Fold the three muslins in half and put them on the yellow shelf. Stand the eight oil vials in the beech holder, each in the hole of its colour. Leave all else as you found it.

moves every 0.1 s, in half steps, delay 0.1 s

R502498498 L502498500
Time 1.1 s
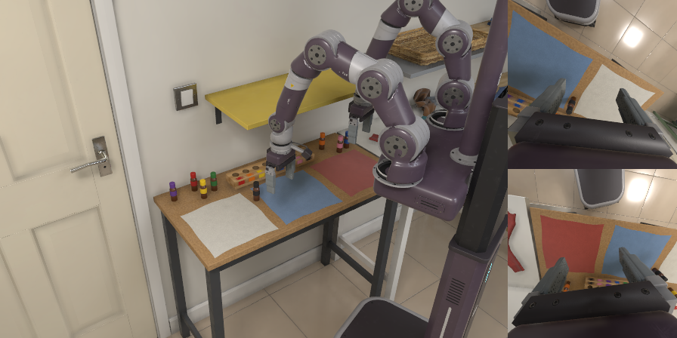C532 R589695613501600500436500423094e615574600 L516711565499600500436500423094e543592545

B498498495
B492493481
B485486464
B479480449
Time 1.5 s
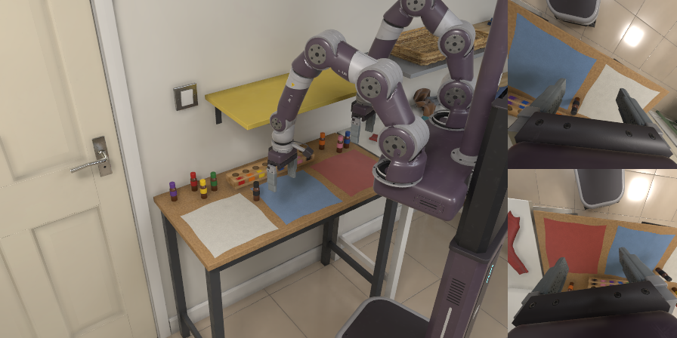C532 R597695615502600500432501426094e623574601 L521711572500600501432501426094e548592551

R512498503 B475476440
B473475436
B474477438
B479481448
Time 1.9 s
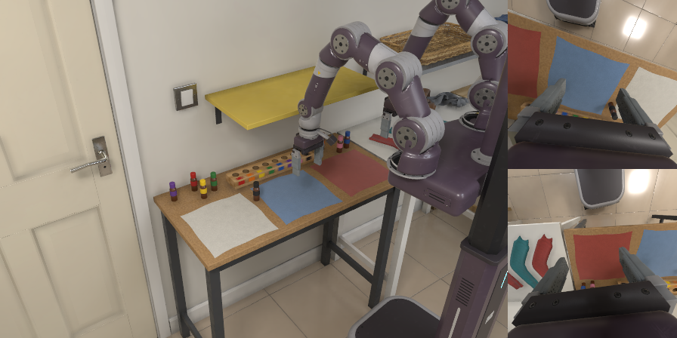C532 R629695620500600499420500440094e650574602 L546710592499600500420500440094e567592566

B484485462
B491492480
hold
hold
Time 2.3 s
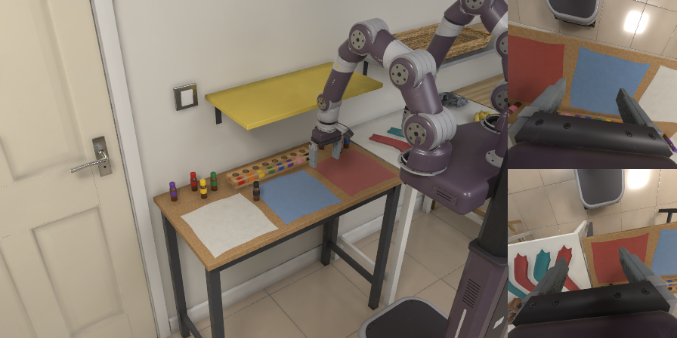C532 R641695620500600499416500446094e661574601 L556710598499600500416500446094e575592571

hold
hold
hold
hold
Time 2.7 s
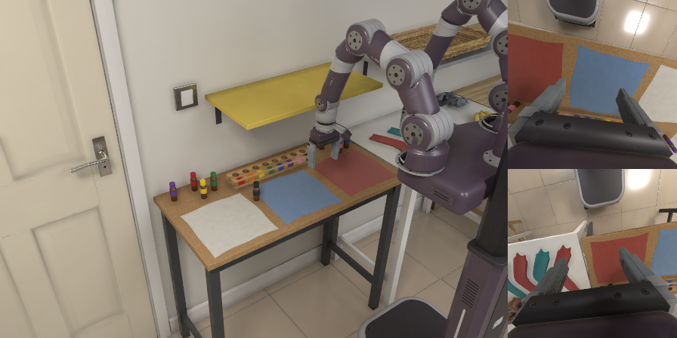C532 R640695621501600499416500446094e661574601 L555711598500600500416500446094e575592571

hold
hold
R500500500500498500500 L502500500500502500500
R500500500500496500500 L504500500500504500500
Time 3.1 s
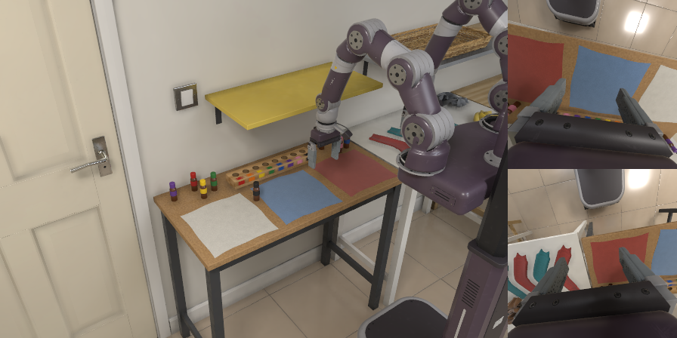C532 R640695621501600499416500446094e660574601 L555711598500600500415500447094e575592571

R500502500500494500500 L506500500500506500500
R498504502500492500497 L508500502500508500497
R496508504500488500507 L510502503500512500500
R496510506500484500497 L512504505500516500497
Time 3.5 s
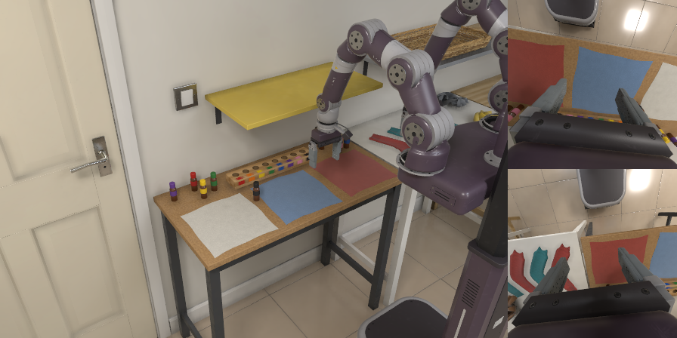C532 R639696621501600499420500440091e659575602 L557711599500600500412500452091e576593572

R496512506500480500500 L514506507500520500500
R494514508502476502497 L518506507500524500497
R491516510502474502500 L520506509502526500500
R491518512500472500497 L520506509502528500497
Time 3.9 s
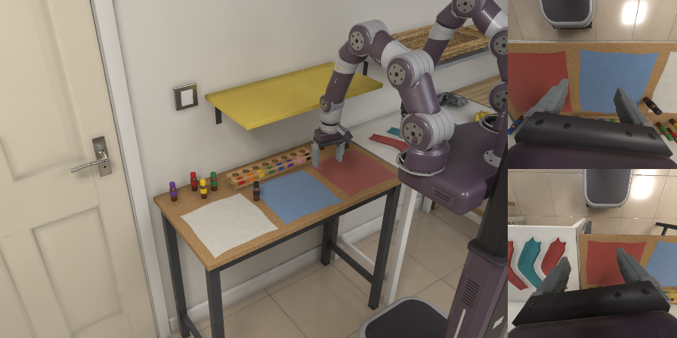C532 R638700623501600500431500427085e657578604 L560713601500600500405500468085e577594574

R489518511500470500500 L522508509500530500500
R490518509502470500496 L521508511500530500496
R490520509502470500500 L521508511500530500500
R489520511500470500497 L521508511500532500497
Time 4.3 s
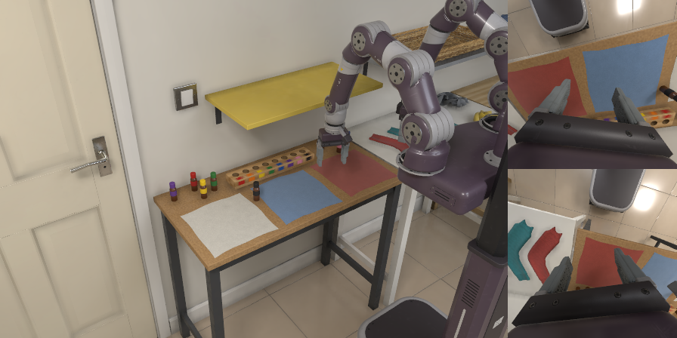C532 R635704626501600500449500414078e653582608 L565715603500600500400500490078e580595576

R489518511500470502500 L521508511500532500500
R491518512500470502497 L522508509500530500497
R491518512502470500500 L524508509500530500500
R491518510502470500497 L522510509502530500496
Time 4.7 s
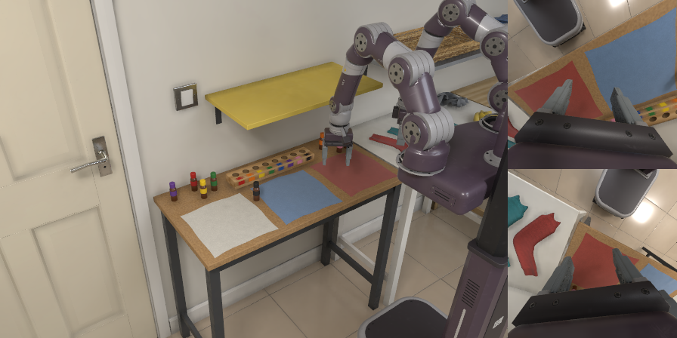C532 R633709629501600500471500404072e650586611 L569717606500600500401500514072e582597579

R490518509500470500500 L522510509502530500500
R490520509500470500497 L522508509500530498500
R489520511502470502500 L521508511500530498500
R489518511502470502496 L521508511500530500494
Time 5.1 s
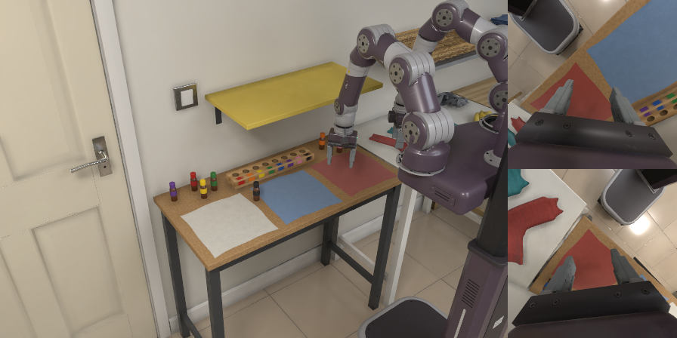C532 R630713631500600500494500400066e648590614 L574720609500600500407500537068e585599581

R491518510500470500500 L522508509500530500500
R489518511500470500497 L522508509500530500497
R489520511500470500500 L522508509500532500500
R490518509502470500497 L522508509500532500497
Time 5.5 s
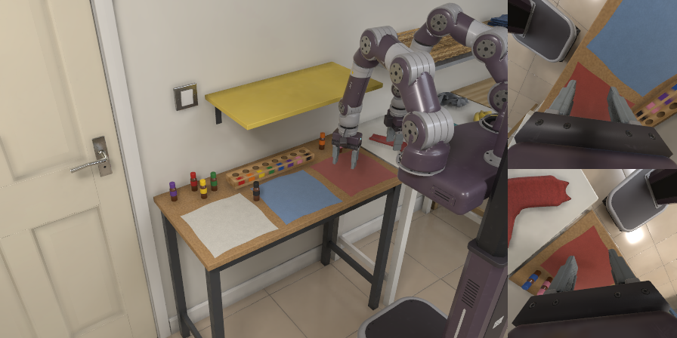C532 R628718634501600499517499401059e645595617 L578722611500600500418500557059e588601584

R490518509502470502500 L522510509500530500500
R490518509500472500497 L522508509502528500497
R491516510500474500500 L520506509502526500500
R492514508502476500500 L516506509500524500500
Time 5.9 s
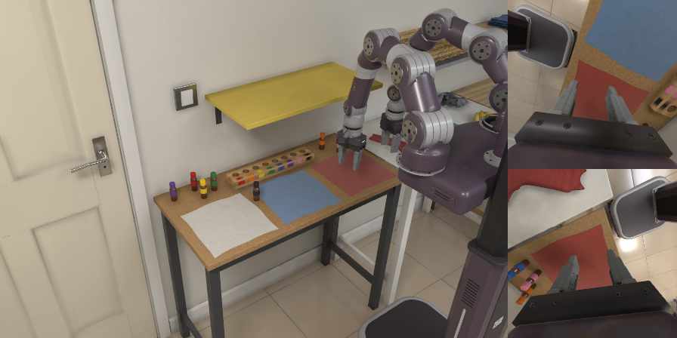C532 R626722637501600499538499407053e643599619 L583724613500600500432500574053e591603586

R494512508502480502500 L514506507500522500500
R494510506500482502500 L512504505500518498500
R496508504500486500500 L512502503500514498500
R498506502502490500503 L508502502500510500503
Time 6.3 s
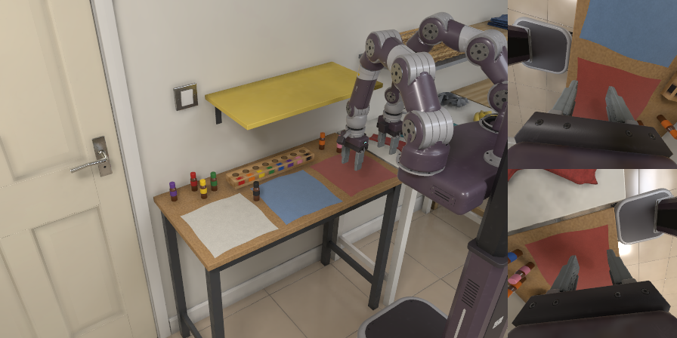C532 R624725638500600499550499413053e642602620 L585725615500600500444500583053e592604587

R498502502502494500500 L506502500500506500500
R498500500500496500496 L504500500502504500494
hold
hold
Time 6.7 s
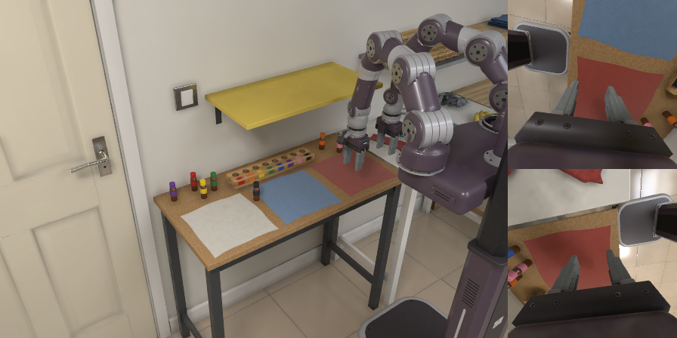C532 R624726639500600500553500415051e642603620 L586726615500600500447500585050e593605587

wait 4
R502498498 L502496496
hold
hold
hold
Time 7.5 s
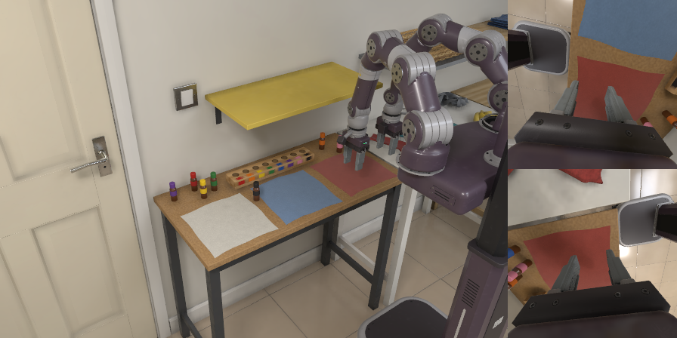C532 R624726639500600500553500415051e642603620 L586725615500600500447500585050e593604587

R500496498
hold
Re502500498 Le500502500
Re504502498 Le500504496
Re504504496 Le502504494
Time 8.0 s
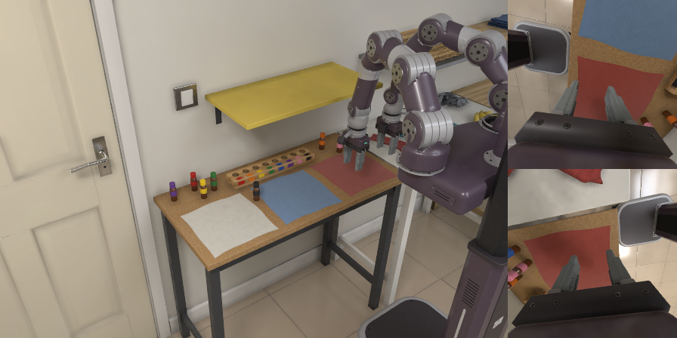C532 R624725639500600500553500415051e642603620 L586725615500600500447500585050e593605587

Re506504494 Le502504494
Re506504494 L500496498e503506490
Re508506492 Le505508488
R502496496e510508491 Le505508488
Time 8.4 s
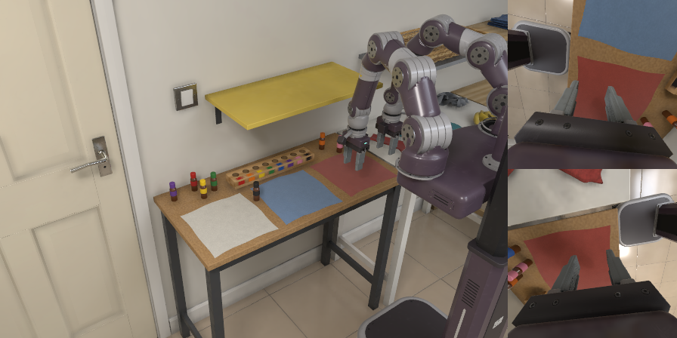C532 R624725639500600500553500415051e644604618 L586725615500600500447500585050e594605584

Re510506491 Le505508490
Re508508492 Le503508490
Re508508492 Le502508492
Re508508492 L500498500e502508492
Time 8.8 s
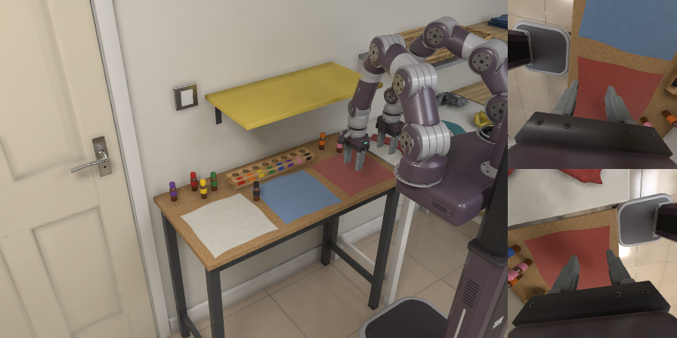C532 R624725638500600500553500415051e646605616 L586725615500600500447500585050e594607582

Re508508494 Le504510492
Re508508494 Le504510492
Re508508494 Le504508492
Re506508494 Le502508492
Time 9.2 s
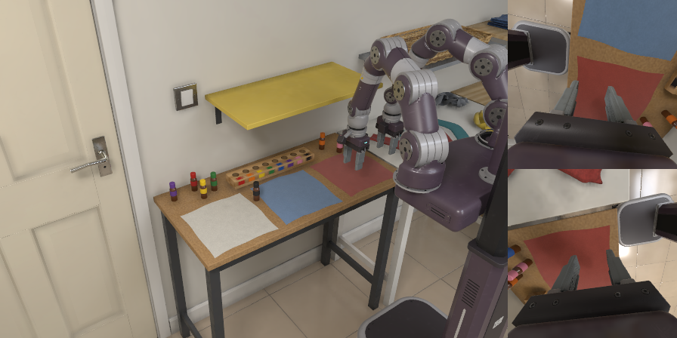C532 R624725638500600500553500415051e648606614 L586725615500600500447500585050e595608580

Re506508494 Le502508492
Re506508494 Le502510494
Re506508494 Le502508494
Re506508494 Le502508494
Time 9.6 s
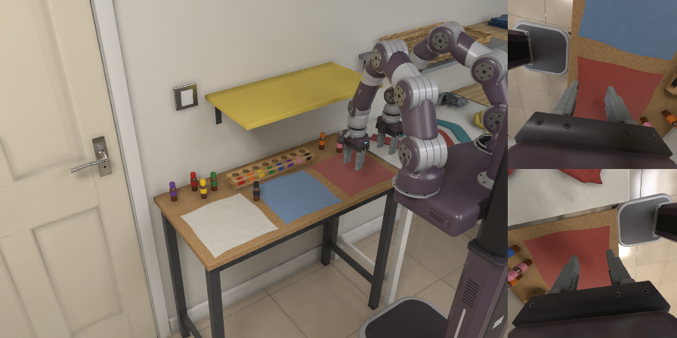C532 R624725638500600500553500415051e649607613 L586725615500600500447500585050e595609578

Re506508496 Le502508494
Re504506496 Le502508494
Re504506496 Le502508494
Re506506496 Le502508494
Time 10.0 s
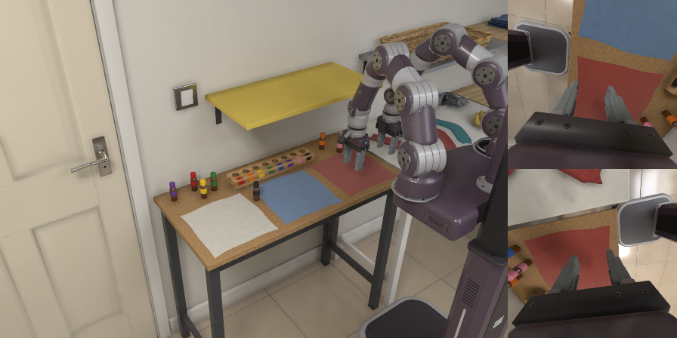C532 R624725638500600500553500415051e651609611 L586725615500600500447500585050e596611576

Re506508496 Le502508496
Re506506496 Le502508496
Re504506496 Le502508496
Re504506496 Le502508496
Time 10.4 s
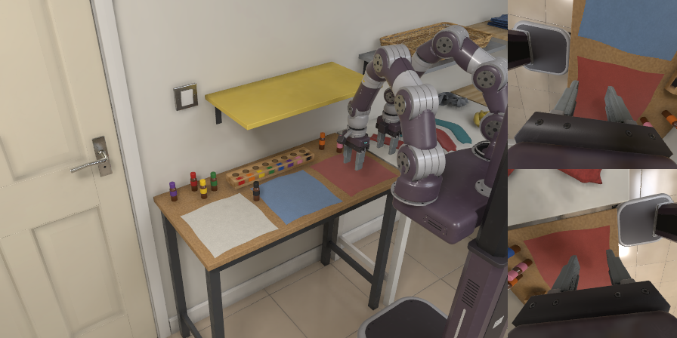C532 R624725638500600500553500415051e652610610 L586725615500600500447500585050e596612574

Re504506496 Le502508496
Re504506496 Le502508496
Re504506496 Le502508496
Re504506496 Le502508496
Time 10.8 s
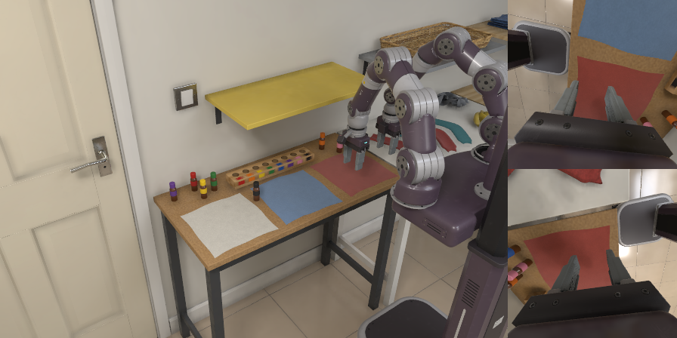C532 R624725638500600500553500415051e653611609 L586725615500600500447500585050e597613573

Re504506496 Le502508496
Re504506496 Le502508496
Re504506496 Le502508496
Re504506496 Le502506496
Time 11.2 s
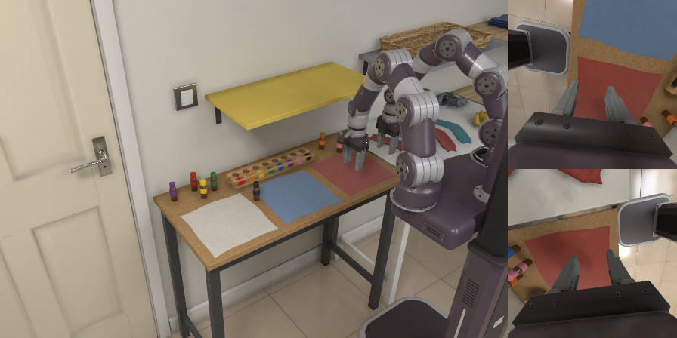C532 R624725638500600500553500415051e654612608 L586725615500600500447500585050e597614572

Re504506496 Le502506498
Re504506496 Le502506498
Re504506496 Le502508498
Re504506496 L502500498e502508496
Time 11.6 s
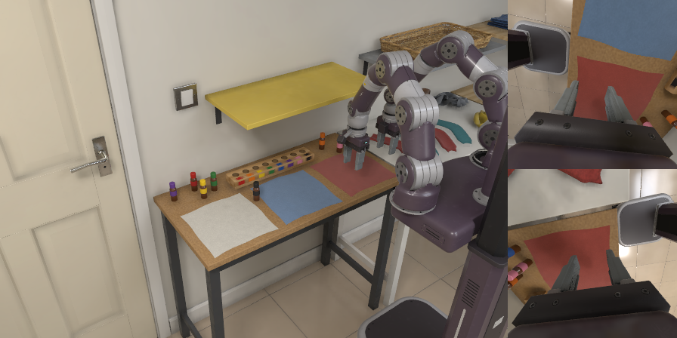C532 R624725639500600500553500415051e655613607 L586725615500600500447500585050e597615570

Re504506496 Le502508496
Re504506496 Le502508496
Re504506496 Le502508496
Re504506496 Le502508496
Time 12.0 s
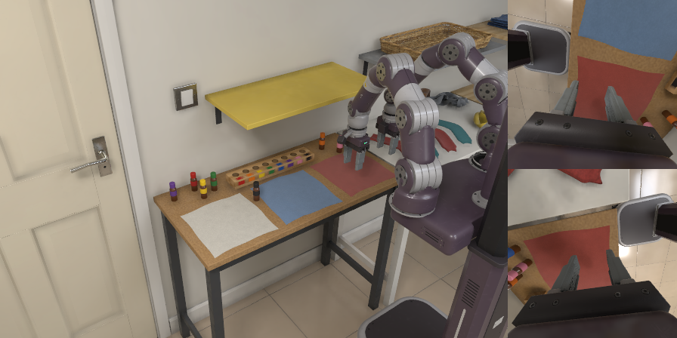C532 R624725639500600500553500415051e656615606 L586725615500600500447500585050e598617569

Re504506496 Le502508496
Re504506496 Le502508496
Re504506496 Le502508496
Re504506496 Le502508496
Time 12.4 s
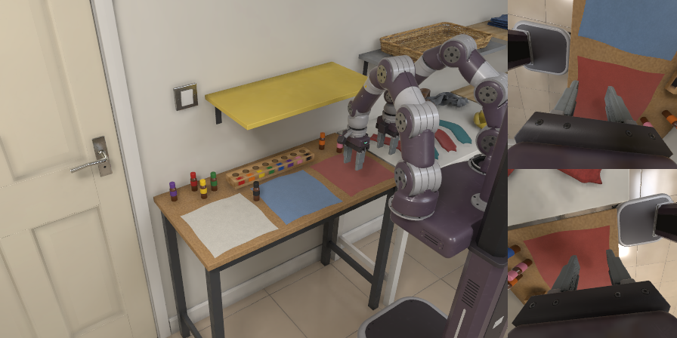C532 R624725639500600500553500415051e657616605 L586725615500600500447500585050e598618568

Re504506496 Le502508498
Re504506496 Le502506498
R502500498e504506496 Le502506498
Re504506496 Le502508498
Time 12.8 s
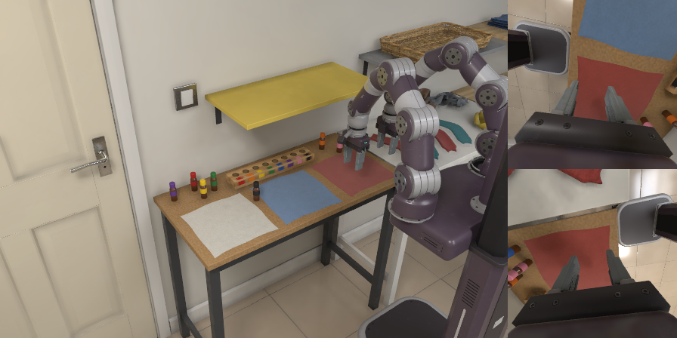C532 R624725639500600500553500415051e658617604 L586725615500600500447500585050e598619567

Re504506496 Le502508496
Re504506496 Le502508496
Re504506496 Le502508496
R500498498e504506496 Le502508498
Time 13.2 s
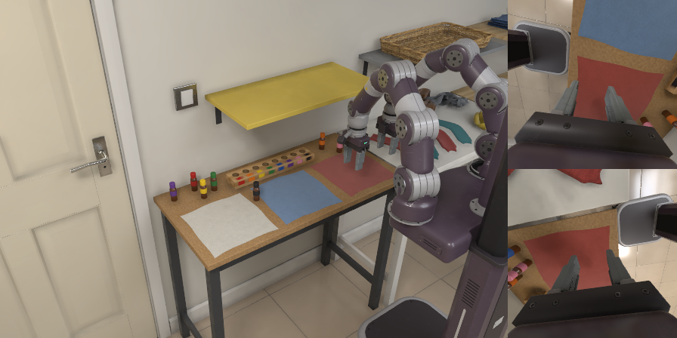C532 R624725638500600500553500415051e659618603 L586725615500600500447500585050e599620565

Re504506496 Le502508498
Re504506496 L500500498e502508498
Re504508498 Le502508498
Re504508496 Le502508498
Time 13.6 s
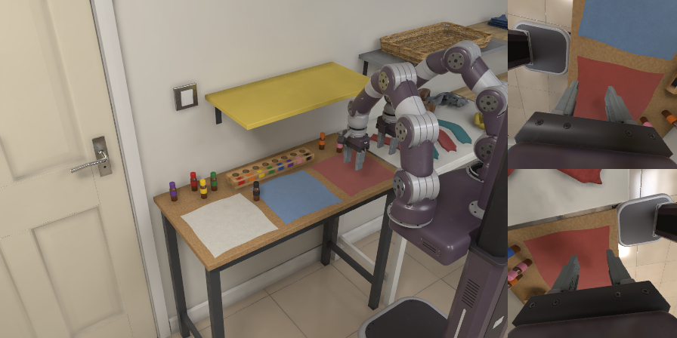C532 R624725638500600500553500415051e660620602 L586725615500600500447500585050e599622564

Re504506496 Le502508496
Re504506498 Le502508496
Re504506498 Le502508498
Re504506498 Le502508498
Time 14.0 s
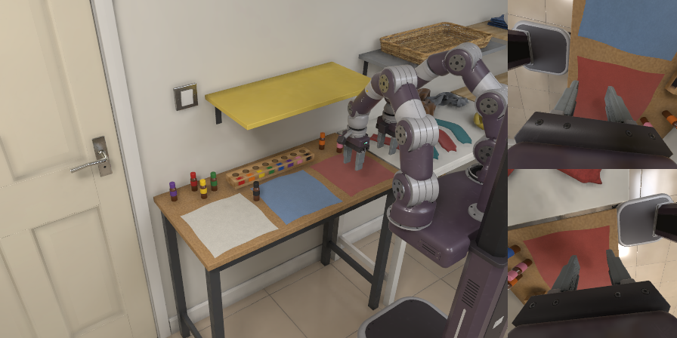C532 R624725638500600500553500415051e661621601 L586725615500600500447500585050e599623563

Re504506498 Le502508498
Re504508498 Le502508498
Re504508496 Le502508498
Re504508496 Le502508498
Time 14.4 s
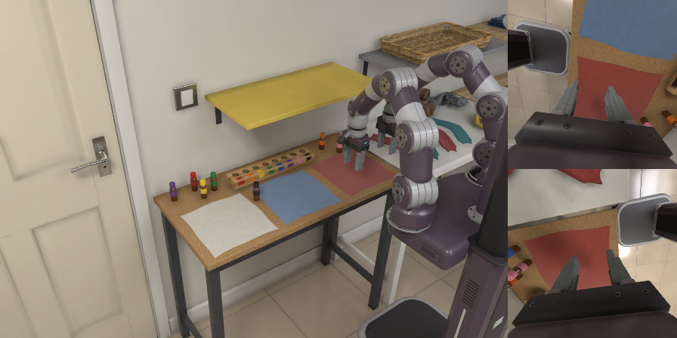C532 R624725638500600500553500415051e661623601 L586725615500600500447500585050e599624562

R500500498e504508496 Le502508498
Re504506498 Le502510498
Re504506498 Le502510498
Re504506498 Le502508498
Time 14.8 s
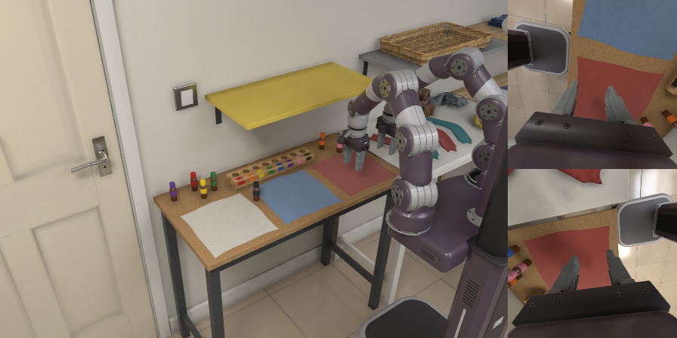C532 R624725638500600500553500415051e662624600 L586725615500600500447500585050e600626561

Re504506498 Le502508498
Re504508498 Le502508498
Re504508496 L500500498e502508498
Re504508496 Le502510498
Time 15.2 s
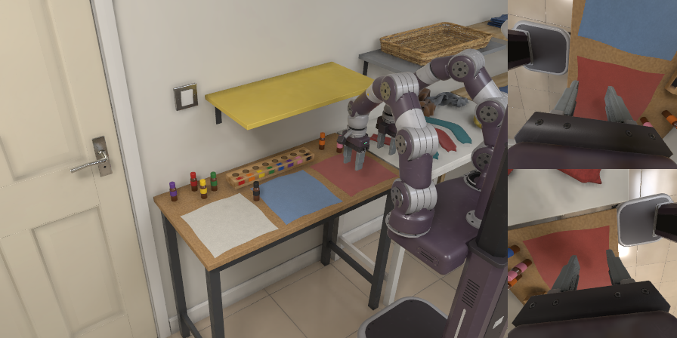C532 R624725638500600500553500415051e663626599 L586725615500600500447500585050e600627560

Re504506498 Le502508498
hold
hold
hold
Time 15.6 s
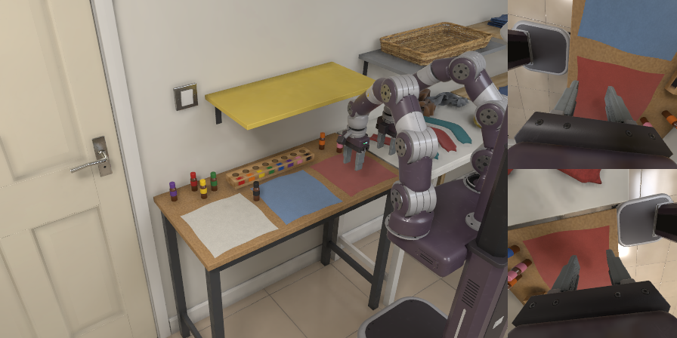C532 R624725638500600500553500415051e663627599 L586725615500600500447500585050e600628560

R500502502e502512500 L500502502e500512502
R498506506 L496506508
R491512514 L491512514
R487518521 L487518521
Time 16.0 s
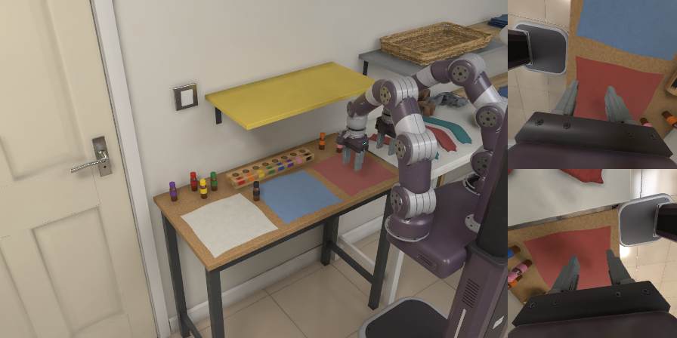C532 R623727640500600500553500415051e663629600 L585727617500600500447500585050e599631561

R485528525500498500500 L483526525
R485532527 L483528527
R487532525 L485530527500502500500
R487534525 L485532525
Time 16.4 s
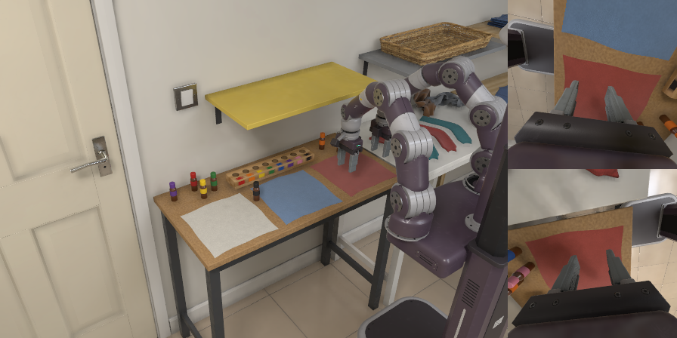C532 R619734646501600500554499416051e658634606 L581733623500600500447501585050e596636569

R487536523 L485532523
R487536521 L485534521
R489536519 L487534519
R489536517 L487536517
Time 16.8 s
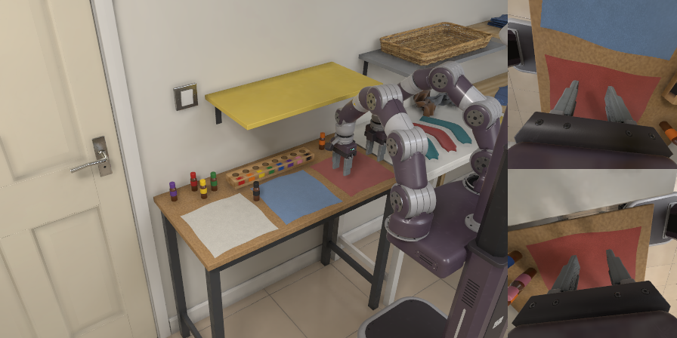C532 R617742651501600500554499416051e653640612 L578741628501600499447501585050e594642575

R491534516 L489534515
R493530512 L491528512
R496522506 L496520508
R498512504 L498512504
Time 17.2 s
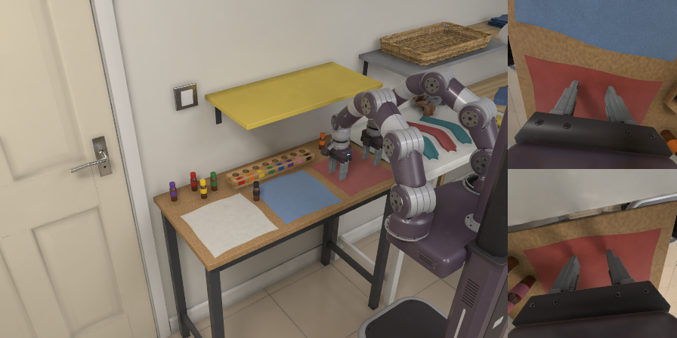C532 R615749654500600500554499416051e650645615 L576748631500600499447501585050e592647579

R500504502 L500504500
hold
hold
hold
L500500500
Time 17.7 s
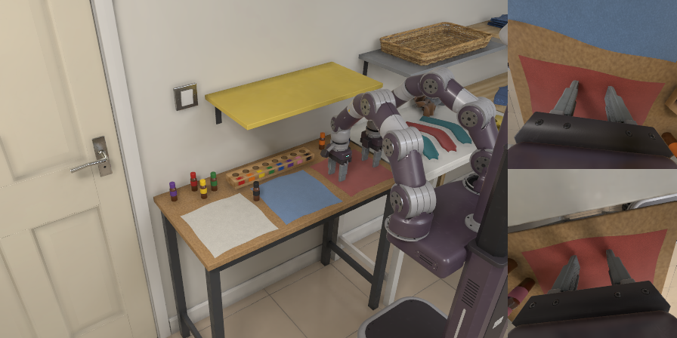C532 R615750655500600500554500416051e650646616 L576748631500600500447500585050e592648579

R500502498 L500502500
R500504498 L500504498
R500504498 L502504498
R502504498 L502504498
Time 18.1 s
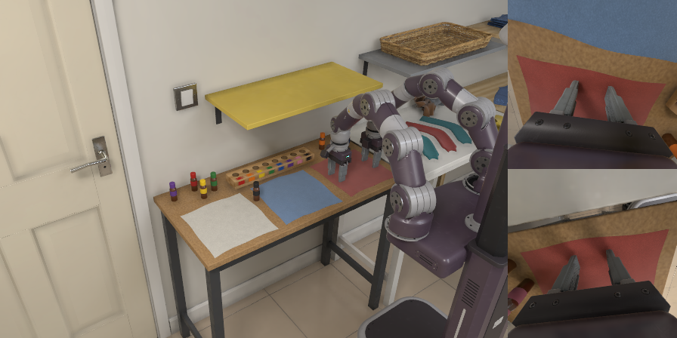C532 R615751655500600500554500416051e650646616 L576749631500600500447500585050e592648580

R502504498 L500504498
R500504498 L500504498
R500506498
hold
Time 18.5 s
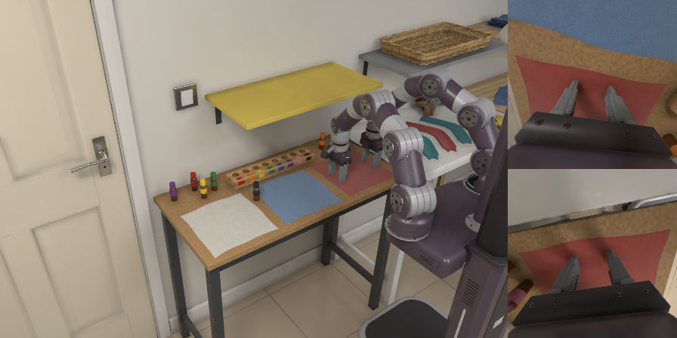C532 R615751655500600500554500416051e649647616 L576750631500600500447500585050e592649580

L500506498
hold
R502504498 L500504498
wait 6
R500504498498500500500 L500504498500498500500
hold
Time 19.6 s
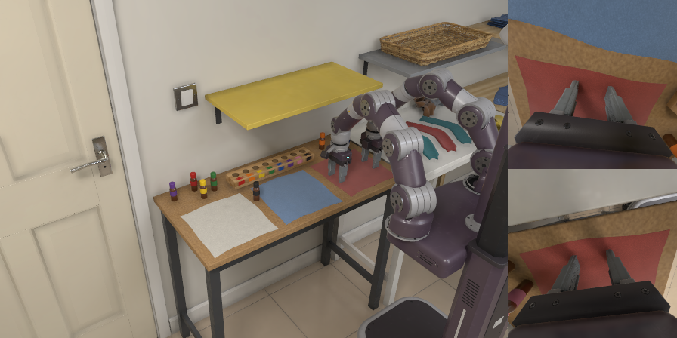C532 R615751655501600499554499416051e649647617 L576750631500600501447499585050e592649580

hold
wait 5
R502504498500500500495 L500504498500500500496
hold
hold
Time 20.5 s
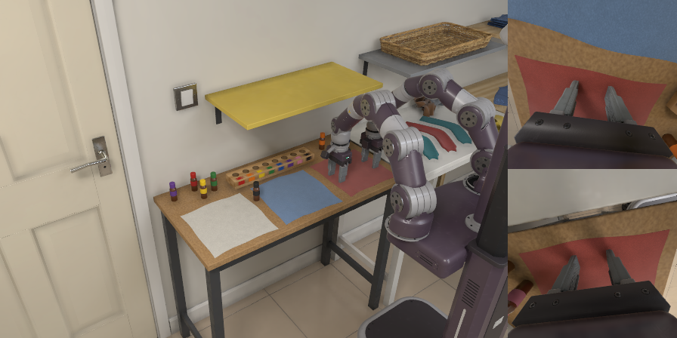C532 R615751655501600499554499416046e649647617 L576750631500600501447499585047e592649580

L500504498500500500497
hold
hold
R500504498500500500495 L500504498500500500497
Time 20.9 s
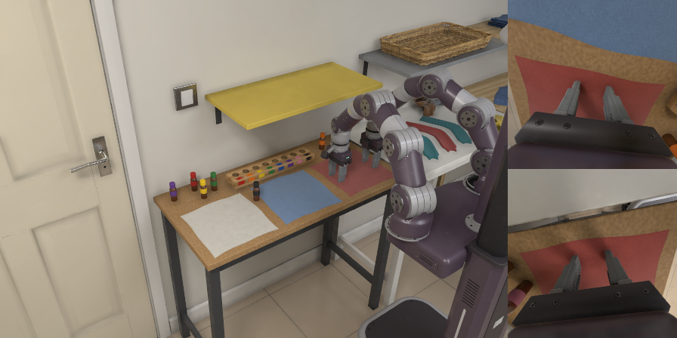C532 R615751655501600499554499416046e649647617 L576750631500600501447499585044e592649580

hold
hold
hold
hold
hold
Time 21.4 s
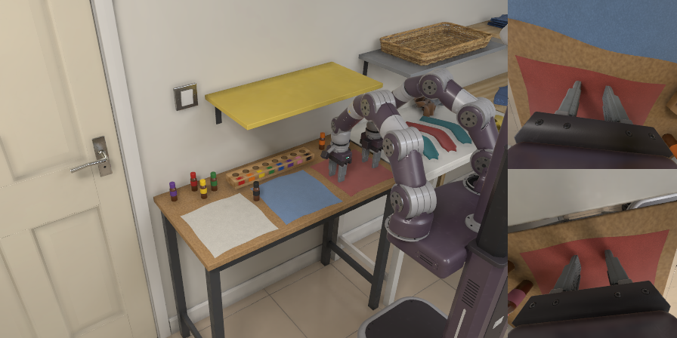C532 R615751655501600499554499416042e649647616 L576750631500600501447499585041e592649580

hold
hold
R500504500500500500495 L500504498500500500495
hold
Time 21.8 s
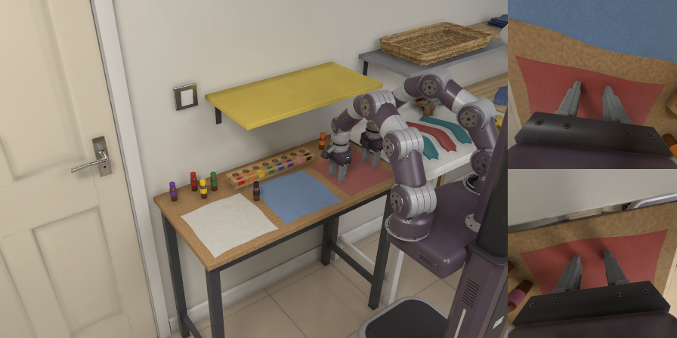C532 R615751655501600499554499416037e649647617 L576750631500600501447499585037e592649580

hold
L500506498
R500504498500500502495 L500506498500500500495
L500504498
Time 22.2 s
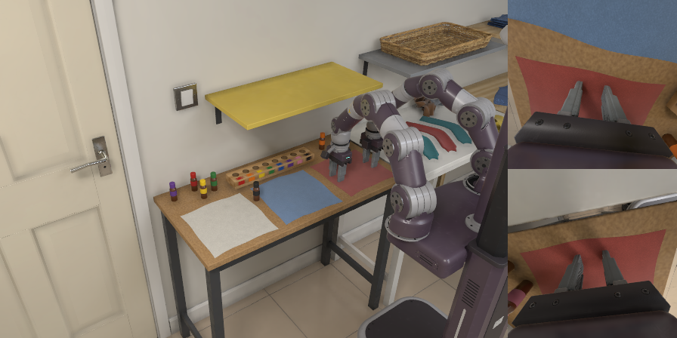C532 R615751655500600499554499416032e649647617 L576750631500600501447499585032e592649580

hold
hold
R500504500500500500495 L500504498500500500495
hold
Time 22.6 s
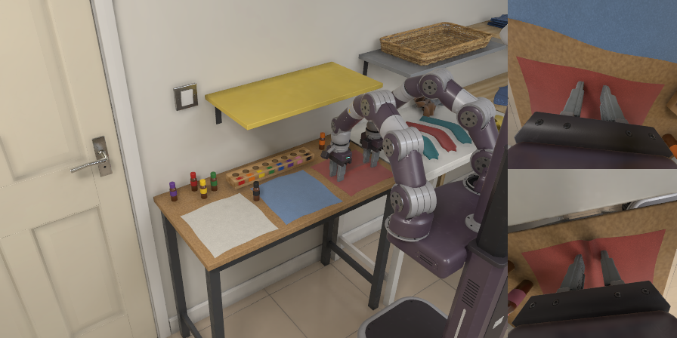C532 R615751655501600499554499416027e649647617 L576750631500600501447499585028e592649580

hold
hold
R500504500500500500495 L500506498500500500495
hold
L500504498
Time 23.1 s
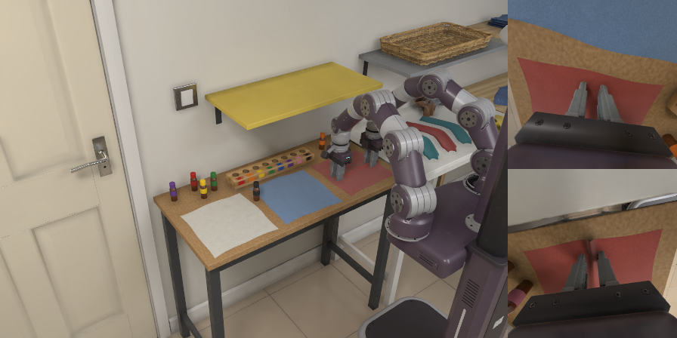C532 R615751655501600499554499416023e649647617 L576750631500600501447499585023e592649580

hold
R502504498500500500495 L500504498500500500495
hold
hold
